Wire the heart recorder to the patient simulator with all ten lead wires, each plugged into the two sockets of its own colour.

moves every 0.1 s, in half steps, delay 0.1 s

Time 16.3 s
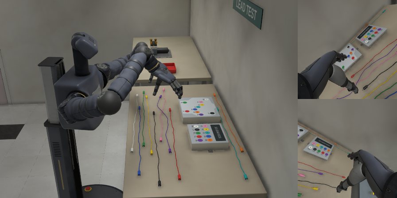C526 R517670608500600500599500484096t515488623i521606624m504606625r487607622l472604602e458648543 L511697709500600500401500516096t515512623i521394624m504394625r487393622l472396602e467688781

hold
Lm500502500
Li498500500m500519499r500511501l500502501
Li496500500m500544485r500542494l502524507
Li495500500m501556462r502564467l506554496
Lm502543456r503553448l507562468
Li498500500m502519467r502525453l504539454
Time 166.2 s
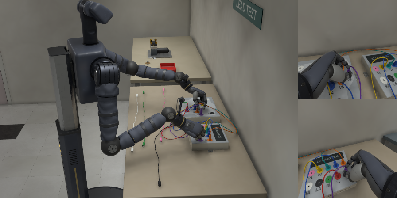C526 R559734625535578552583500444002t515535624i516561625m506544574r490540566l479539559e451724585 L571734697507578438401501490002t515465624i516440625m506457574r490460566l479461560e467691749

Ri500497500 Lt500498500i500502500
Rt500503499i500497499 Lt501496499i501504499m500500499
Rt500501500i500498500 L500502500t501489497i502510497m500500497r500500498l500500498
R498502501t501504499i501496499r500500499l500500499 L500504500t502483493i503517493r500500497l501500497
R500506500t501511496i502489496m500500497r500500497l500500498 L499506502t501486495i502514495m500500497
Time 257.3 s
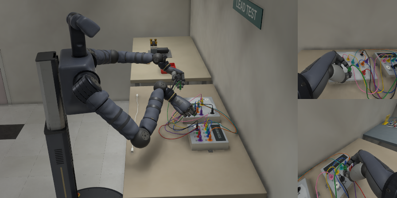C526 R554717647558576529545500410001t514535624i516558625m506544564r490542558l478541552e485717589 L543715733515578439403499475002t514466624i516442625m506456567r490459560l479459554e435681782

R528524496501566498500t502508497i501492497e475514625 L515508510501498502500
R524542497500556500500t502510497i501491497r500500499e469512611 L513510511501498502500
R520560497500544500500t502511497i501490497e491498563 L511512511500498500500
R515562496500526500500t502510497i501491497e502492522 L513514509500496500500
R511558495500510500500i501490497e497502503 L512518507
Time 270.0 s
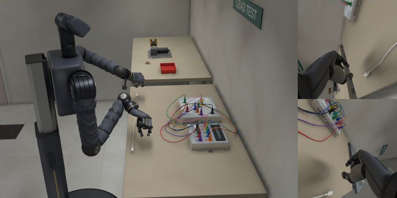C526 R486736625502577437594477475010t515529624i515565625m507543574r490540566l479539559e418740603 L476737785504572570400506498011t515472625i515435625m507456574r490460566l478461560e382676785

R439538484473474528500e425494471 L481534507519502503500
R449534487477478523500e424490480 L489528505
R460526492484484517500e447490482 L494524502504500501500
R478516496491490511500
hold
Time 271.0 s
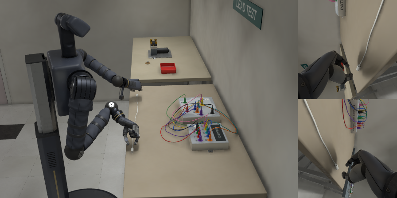C526 R472746622502563422600495499010t515529624i515565625m507543574r490540566l479539559e403738597 L473745787503563578400505500011t515472625i515435625m507456574r490460566l478461560e383680784

R504536499 L506538498500498500500
R502532501 L501534498
R499526502 L498526499
R498522501 L499520498
R499512498 L500512500
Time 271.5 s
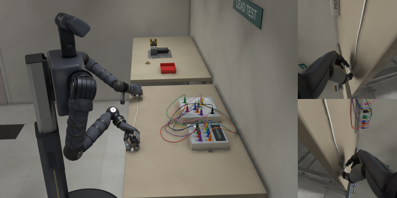C526 R472753622501563422600495498010t515529624i515565625m507543574r490540566l479539559e403738596 L473753786503563578400505499011t515472625i515435625m507456574r490460566l478461560e385684783

hold
hold
hold
R500502500t502504500i501495500 Lt502494500i500504500
hold
Rt502505500i500495500
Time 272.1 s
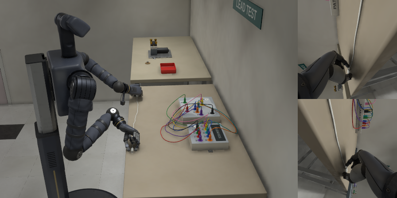C526 R472754622501563422600495498008t513530624i515564626m507543574r490540566l479539559e402738595 L473754786502563578400505499008t513470625i515437625m507456574r490460566l478461560e386685783

Rt502505500i501493500 Lt502495500i500504500
Rt502505500 Li500504500
Rt502503500i501495499 Li500504500
Rt502507498i502490497m500501499r500500499l500500499 Lt503495499i501504499
Rt502511496i502486495m500500497r500500497l501500497 Lt503491497i501507497m500500498r500500498l501499498
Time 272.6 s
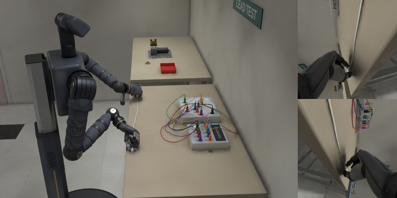C526 R472754622501563422600495498002t513535625i515560626m507543574r490540566l479539559e402738595 L473754786503563578400505499002t513466625i515440626m507456574r490460566l478461560e386685783

Lt503488496i502511496m500500497r500500497
Rt502510497m500500497r500500497l501501497 Ll501499497
Rm500500497r500500497l501501497 Lm500500497r500500497
Rm500500497 Lm500500497r500500497l500500498
Rt502510497m500500497r500500497l500500498 Lm500500497l500500498
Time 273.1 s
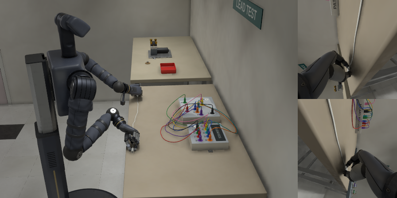C526 R472754622502563422600495498000t514536624i516559626m507544570r490540561l479540555e402738595 L473754786503563578400505499000t513463624i516441625m507456571r490460562l479460556e386685783

Rm500500497r500501497l500500498 Lm500500497r500500497l500500498
R503492503 L501492496
R509474510m500500497r500501497l500501498 L506472490498500501500m500500497r500500497l500499498
R522452519t502509498i502489497m500500497e539508527 L515450481487498499500t501491497i501509497m500500497l500499498
R539442527t501505499i501492498r500501499e572512534 L527440472470496498500t501495498i501506498r499499498l500499498
R555438534512500499500t501505499i501494498m500501500l500501501e592512539 L541434462455496496500t501496499i501505499r499498500
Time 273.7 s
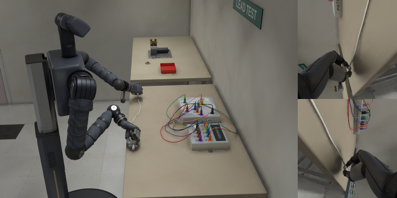C526 R474749624501563422600495498000t514536624i516558626m507544565r490541557l479541552e406739598 L475749784502565576400505498000t514464624i516441625m507456566r491460558l479459553e386683784

R567438537531502498500m500500502r499501502e590506546 L550434455445496495500m500500501l500500501
R571438538545504498500t501505499i501495499r499500502l500500502e577498551 L553438452440496494500r500499501
R570442536555504497500i501495499m500500502r500499502e568492550 L553444452440496492500t501493498
R568448535561502495500t501506498i501494498e565490538 L551450452440494494500t500494499r500500501
R565454534563502495500t500505498m500500501r500500501l501499501e563490526 L552456454443494495500m499500501
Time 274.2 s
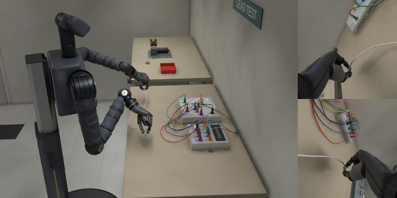C526 R492733634501583444600495494001t514535625i516559626m507544566r490542559l478541553e428739610 L487733771504593536401508491001t514465624i516441625m507456566r490458558l478459553e389676785

R562458530561504495500e561490512 L554462454446496494500
R560462529561504495500e558490498 L552464454448496494500
R558466529563502495500t501507498e552492485 L551466452448496494500
R555470532563502495500e543494476 L551470452451496495500
R553472533561504495500t501508498i501493498r500500499l500501499e535494468 L555474451451496495500
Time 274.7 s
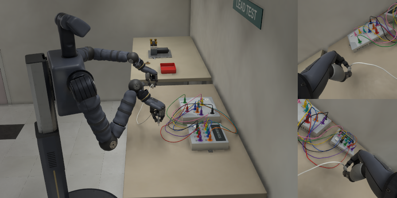C526 R509723645505600499599495488001t514534624i516558626m507544567r490542560l479540554e444737613 L501723757508599487402506484001t513464625i516440626m506456567r490458559l478459553e397676785

R551474535561504495500t501509498i501492498m500500499r500501498e525496462 L558474448451496495500
R548478537559502496500t501510497i501491497m500501498l500501498e514500461 L558478446455496494500
R542484538555502497500t502511497i502489497m500500497r500501498l500501498e506502463 L558482446459496495500
R533488536545502496500t502512496i502488496m500500497r500501498e503502466 L552486450466496497500
R521492531531502498500m500500498e507498473 L545490454479498498500
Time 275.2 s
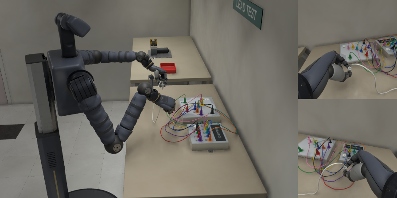C526 R522715656509586550599499483001t514535624i516558626m507545565r490542558l478541552e451735604 L517716741513584447402501479001t513464625i516440626m506456567r490458559l478459553e409681780

R510496522516500498500l500500499e507498481 L531494469489500497500
R503500512t501509497i501490497r500500499e504498491 L513496486
Rt501506498i501494498
R498500501500500500500i501495498m500500501r500499501l501499501 L498500501
Rm500500502r500499502l501499502
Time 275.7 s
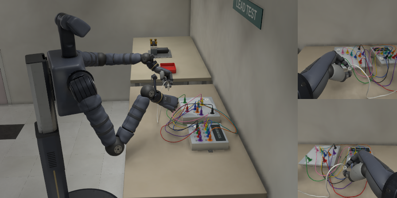C526 R526714662511578562598500483001t514535624i516558626m507545563r490543556l478542551e453735600 L524714734514578439402500478001t513464625i516440626m506456567r490458559l478459553e415684777

Rm500500503
Rt501506499r500500502 B505500500
Lt502495498l501501501 B518500500
B533500500
B540500500
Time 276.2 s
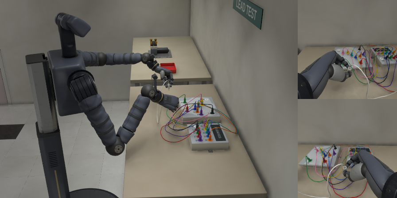C526 R527713662511577562598499483001t514535624i516559626m507545566r490542559l478541553e455735601 L525713734515578439402501478001t513464625i516440626m506456567r490458559l478459554e418684778

L509508504499500502500 B537500500
L500500500 B524500499
hold
hold
hold
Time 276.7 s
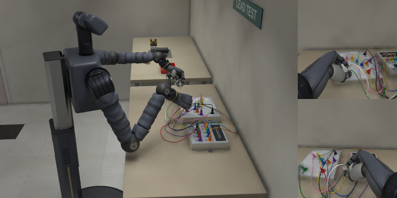C526 R544715668511578562598500483001t514535624i516559626m507545566r490542559l478541553e469735606 L542715740513577438402499478001t514464624i516440626m506456567r490458559l479460554e432684783

hold
hold
hold
hold
hold
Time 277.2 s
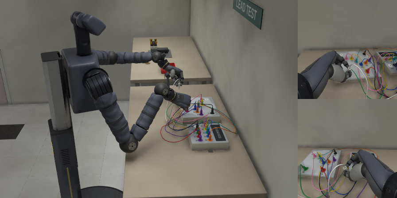C526 R543714668511578562598500483001t514535624i516559626m507545566r490542559l478541553e469735606 L541715740514578438402500478001t514464624i516440626m506456567r490458559l479460554e432684783

hold
hold
R512490497500510500500e515494496 L529502506500494500500
R519478493502524501500e533486493 L555500512500486500500
R524472489502538501500e547478491 L576498512500478500500
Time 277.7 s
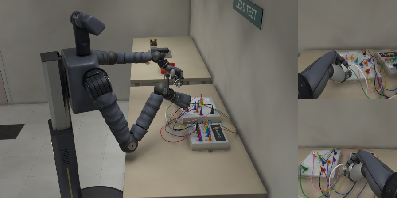C526 R544712667514577562597500477001t514535624i516559626m507545566r490542559l478541553e472734605 L544714741516577439403500475001t514464624i516440626m506456567r490458559l479460554e436684781

R526474489502550501500e556472493 L585500514500470500500t500494499i500506498
R525480491502558501500t502507498l500500501e562468497 L581504515500464500500t501493498i501507497m500500499r500500499l500499499
R523488492502564501500e559466511 L575506514501462498500t501492498i501508497m500500498r500499498l500499498
R521494492502564501500t502508497i501493498e539474537 L565506511501460498500t501490497i501509497
R517502495504564501500t502509497i501491498m500500499r500500499l500500499e519484559 L559510511499460498500t502489497i501510497m500499498r500499498l500499498
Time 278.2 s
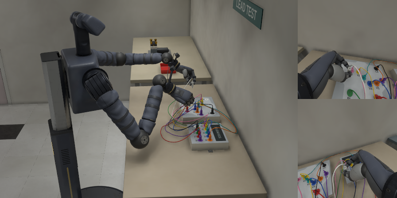C526 R551707664542576549574502433001t514536624i516559626m507545566r490542559l478541554e486726607 L566715744533577446414500448001t514464624i516441625m506456565r490458558l478459553e451684772

R516512498504564501500t502510497i501490497m500500498r500500498l500501498 L555516510499460498500m500499498r500499498
R516524500502564501500t501508498i501491498e486496583 L552522508502460499500
R516544500503564503500t501507498i501492497e467502588 L552532506502460499500
R514564498503560503500t501506498i501493498m499500500l501500501e463502575 L547544505500464500500
R512582499502538499500t501505498i501494498m499500501r500500501e479506520 L537554504500476500500
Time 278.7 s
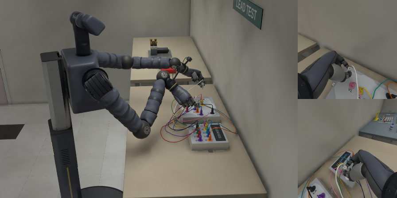C526 R556715662562576520524506403001t514536624i516559626m507545565r490542557l478542552e482725627 L581721747550577461438500421001t513464624i516441625m506455563r490457556l478458551e463686759

R508588498500516500500l501499501e490512480 L524558504
R505578495t501506498m500499502l500499501e489516474 L511550501t502490497i502508497
R501558498t501508498i501493498m500500501e485514483 L504538501t501492498i501507498
R498536501t501506499i501494499 L501526502t501495499i500504499
R498522501t501505499i501493498r500500501 L498520501i500504499m500501502r500501502l501501501
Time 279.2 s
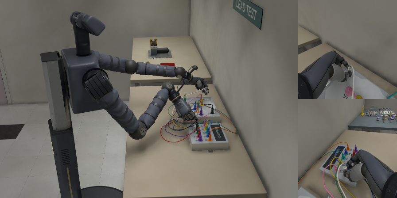C526 R558733661564576512512506401001t514535624i516559626m506544566r490542559l478540553e479728624 L586733748553577464444500417001t513464624i516441625m506455563r490457556l478458551e466689752

R500516500 L499516498m500501503l501501502
R502514499 L502512499r500501502
R500512500 L500510500
R498508501 L498508501
R500504500 L498508501500498500500t501494498i501505498m500500501r500500501
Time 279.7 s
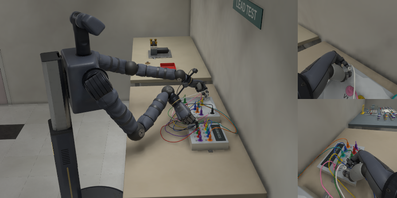C526 R558738661564576512512506401001t514535624i516558626m506545566r490542559l478540554e477729623 L586737748553577465444501417001t514464625i516441625m506456566r490458559l479459553e466691750

Lt501495498
R502502499 Lt500494498
R500502500 Lt500493498i501507498
Rt501508498i501492498 Lt500494498i501506498
R500504500t501509498i501491497r500500499 L501504502t500491497i501509497m500500499r500500499l500500499
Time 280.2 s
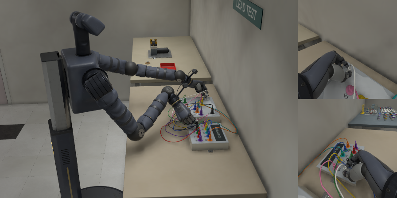C526 R558738661564576512512506401002t514535624i516558626m506545566r490542559l478540554e477729623 L585738748553577465445501417001t514464624i516441625m506456567r490458559l479459553e466691750

R500506500m500500499l500501499 L501506502t500492498i501507498m500499498r500499498
R500508500t502510497i502490496m500500498r499501498 L500508500t500491498i501508498
R500510500t502512496i502489496r499501498l500501498 L500510500t500490497i501510497m500499498r499499498l500499499
R500510500t502514496i502487496m500500498r500501498 L500512500t500488496i501511496m500500498l500499499
R500510500t502515495i502485495m500500498 L501514502t501486495i502513495
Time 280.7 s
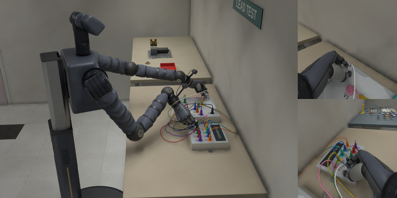C526 R558739661564576513512506401001t515535625i516557625m506545565r490543558l478541553e477729623 L585738748554577465444501417001t514464624i516441625m506455565r490457557l478459552e466692750

Rt502517494i503484494r500500499 Lt501485495i503514495r500500499l500500499
Rt502519494i503482493 L502510499t501483494i503516494
R502506501
hold
Rt502519493l500500499 Lt500484494i501515494
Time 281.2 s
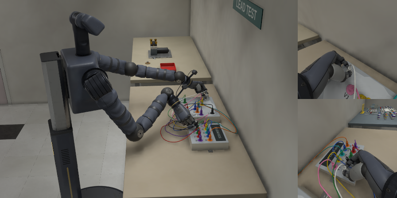C526 R557739661564576513512506401000t515535625i516557626m506545563r490543556l478542551e476730623 L585739748554577465444501417000t515464624i517442625m506455563r490457556l478458551e466692749

Rt501516494i502485494m500500501l501500500 L502506501t500492498i501507498
R502502499t501507497i501494497m500500504r500498503l501499504 L502502501t500501500i501500500
Rt500498499i500503499m500499510r500497506l501497505 Lt500502500i501498500
R501500502500500500500t500496500i499506500r500498505l500498505 L502502499t500503500i500497500
R501494502498500501500t500496500i499506500r500499503 L502494499
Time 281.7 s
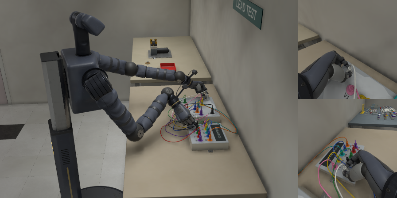C526 R558740661564576513512506401002t515534624i516558625m506544567r490541559l479540554e476730623 L585739748553577465445501417003t514466625i517440625m506455563r490457556l478458551e466692750

R502484501494500502500t500496500i499505500m500500502r500500502l500500502 L501482498
R502476501492500502500t500498500i499504500m500500502r500500502l501500502 L501476498501500502500t500502500i500501500m500500502r500501501l500501501
R503474503492500502500r500500502 L501476498i499501500m500501504r500500503l501501503
R503482503494500502500t500501500r500500502l501500502 L500482500i499500500m500501506r500501504
R502492501r500500502 Lt501501500i499499500m500500505l501502503
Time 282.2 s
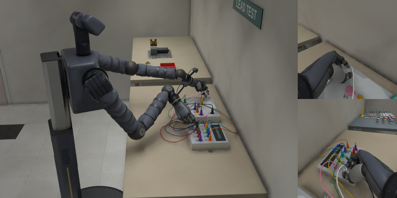C526 R558736662563578509512502401009t515530624i515564625m506544574r490540564l479539558e479728625 L586735748553578465444500417006t514468624i517439625m506456565r490458557l478459552e466690750

Rr500500502l500500501 Lm500500504r500502506l500501505
Lm500499503
Ri500500501 Li499499500m500500502r500501505
Lm500500502r500500502l501500502
Rt500504500i500496500 Lt500494500i500504500m500501503
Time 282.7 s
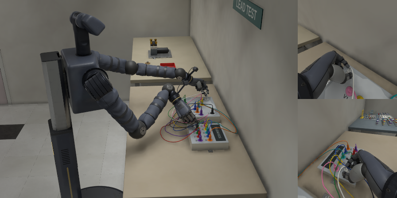C526 R558735662562578508512501401008t515531624i515565625m506544575r490540566l479539560e479727625 L586735748553578465445500417008t515469624i516438625m506456571r490460565l478460558e466690751

R498500499i501493499 L499498498t500495500r500500501
Ri501493499 Lt500495500
Rt500503500i501495500 Lt500499500i500501500
Rt500501500i500498500 Lt501494498i501505498r500500499
Rt500508498i501493498m500500498r500500498l500500498 Lt500499500i500502500r500499500
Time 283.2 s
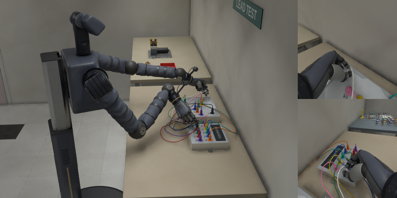C526 R558735662562578508512501401000t515535624i516557625m506544574r490540566l479539560e479728625 L586734747553578465445500417000t515464625i516441625m506457574r490460566l479461559e466690751

Rt501515495i502486494m500500497r500500497l501500497 Lt500494498i501505498m500500499r500500499
Rt502517494i503483493m500500497r500500497 Lt501488496i502510496m500500497r500500497l500500498
R500502500m500500497r500500497l501501497 L500504500t502483493i503515493
R500504500m500500497r500500497 L500506500m500500497r500500497l501500497
R502508499t502515494m500500497l501501498 L499508502i502514495m500500497r500500497
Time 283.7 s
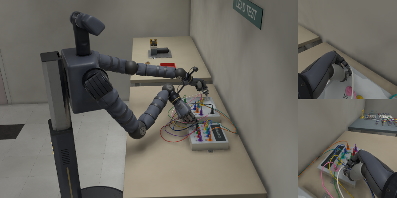C526 R558735662562578508512501401000t515539623i516554624m506544571r490540563l479539556e479728625 L586734748553578465445500417000t516461623i517444624m506457572r490460564l479461558e466690751

R502514499m500500497r500500497l500500498 L499514502m500500497l501499498
R502518499m500500497l500500498 L501520502m500500497r500500497l500500498
R502522501 L501526502m500500497r500500497l500500498
R502522501m500500497r500501498l500501498 L501528502
R502522501 L501530502m500500497r500499497l500499498
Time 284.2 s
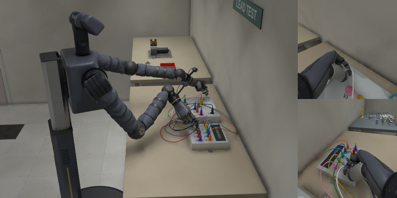C526 R558736661563577508512501401000t516539623i516554624m507544567r490540559l479540553e478728625 L585735748554577465444501417000t517460623i517444624m507456567r490460560l479460554e466691750

R502522501 L501532504
Rm500501498r500501499l500501499 L501532504499500504500
R505522503 Lm500499498r500499499l500499498
hold
Rm500500499r499501499
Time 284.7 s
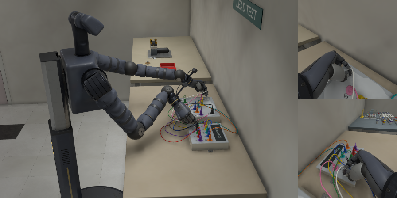C526 R558737661564577508512501401000t518538623i516554624m507545564r490541557l478541551e478728625 L585737748554576464444501417000t518460623i517444624m507456564r490459557l478459552e467691749

R504518501i502486494 L501520502t499486495r499499499
R504506501t498504498i501497498m500500502r500500501l500500501e507498496 L502506501t498497498i500504498m500500502r500500502l500501501
R502494501t497487501i499515501m500499503r500499507l500499503 L502494501t498515501i499487501m500501504r500501506l501501503
R502490501t498476501i499525501m500499510r500499506l501498507 L502490501t498525501i499477501m500501509l501502507
R497486497t498474501i498527501r500499504 L496484501t499527501i499474501m500501506
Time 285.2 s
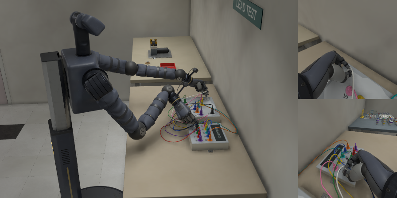C526 R558736662562578508512501401003t516534623i516560624m507544566r490541560l478541553e479728624 L586736748552578465444500417004t516466623i516439625m507456566r490459560l478460553e466691750

R486468487499498498500t499484500i499522499r500500502 L479466508t499516500i499485500r500500502e482488534
R478448475499494498500t500494500i500515499m499500503r500500502l500499502 L463448515500504500500m500500504r500500502l500500502
R482430451501480498500i500512499r500500502 L443430520498510499500i499500500l500500502
R488422429501466498500i500506500m500500501r500500502l500500501 L429422520497518497500i500501500r500500502
R495416402503456495500r500500502 L414420520497524497500r500500502
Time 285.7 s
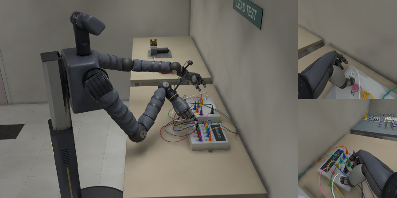C526 R555724655562577515522501403037t515513624i515586624m506544574r490541564l478539559e479729619 L577724752551577462441500419034t515487624i515419625m507457574r490459564l479461559e459688761

R498426390503448497500i500496501e485512388 L403426519495528497500e409470584
R505438382503444495500i500492501e472508379 L398438520495528497500
R507452378502442493500i500492501e466498362 L394450523495530495500
R508466373502440493500e450486350 L390466522495532495500
R506480374505440495500 L388478523495530497500
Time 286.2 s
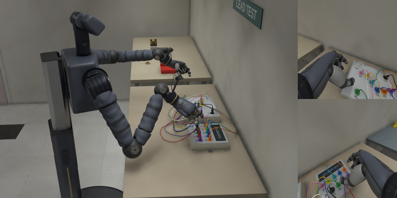C526 R555707625549574546567501425035t515513624i515581625m506544574r490541566l478539559e475730587 L550707757543574448423500436034t515487624i515420625m507457575r490459566l479461560e435682783

R503498385505446495500 L396496521495528497500
R502514402505454495500 L412516520495524497500
R502530433503470497500 L440534517495518497500
R502536462501486498500 L468540511498510499500
R502526485 L487528504
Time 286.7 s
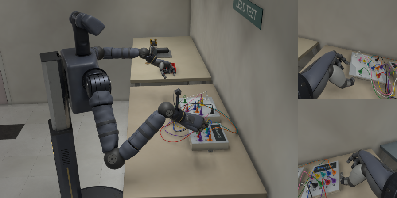C526 R554710601530571564591500458034t515513624i515580626m506544574r490541566l478539559e457725560 L527709761533571437411500453034t515487624i515420625m507457575r490459566l479461560e411678791

hold
hold
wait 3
R501500502
R501500502500498500500
hold
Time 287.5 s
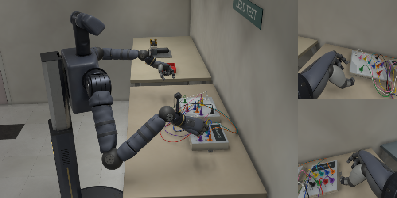C526 R555712600530571564591500458034t515513624i515580626m506544574r490541566l478539559e455725560 L526712761532571437411500454034t515487624i515420625m507457575r490459566l479461560e409678791

hold
hold
hold
hold
hold
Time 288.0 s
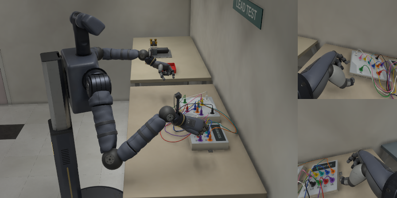C526 R555712600529571564591500459034t515513624i515580626m506544574r490541566l478539559e455725560 L526712761532571437411500454034t515487624i515420625m507457575r490459566l479461560e409678791

hold
hold
hold
hold
hold
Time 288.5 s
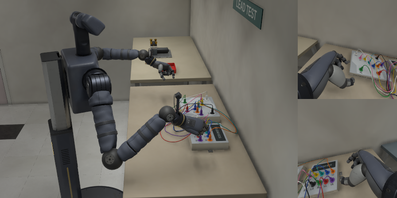C526 R555712600529571564591500459034t515513624i515580626m506544574r490541566l478539559e455725560 L526712761532571437411500454034t515487624i515420625m507457575r490459566l479461560e409678791

done
